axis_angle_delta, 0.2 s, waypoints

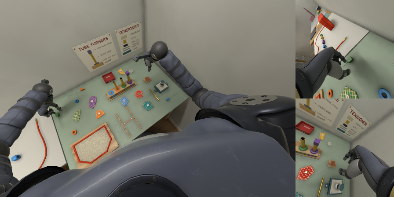R 541 -175 1013, 0 0 -100, 100 0 0, 20, tips 15 23 124, 15 71 126, 6 43 74, -10 40 66, -22 39 59. L 514 493 858, -10 -7 -99, 15 -99 6, 14, tips 15 -26 124, 15 -67 126, 6 -43 74, -10 -40 66, -22 -39 60. Base. Camera 108 -20 1499, 41 -15 -90, -33 -94 0

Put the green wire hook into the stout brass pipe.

right position: 0.0 0.0 0.0; thumb: 0.0 0.0 0.0; index: 0.0 0.0 0.0; middle: 0.0 0.0 0.0; ring: 0.0 0.0 0.0; little: 0.0 0.0 0.0
left position: 0.3 1.9 -0.8; rotation: 0.27 0.31 0.91 6.6; gripper: 1.4; thumb: 0.0 0.0 -0.1; index: -0.1 -0.1 0.0; middle: 0.0 0.0 0.0; ring: 0.0 0.0 0.0; little: 0.0 0.0 0.0
base: 0.0 0.0 0.0
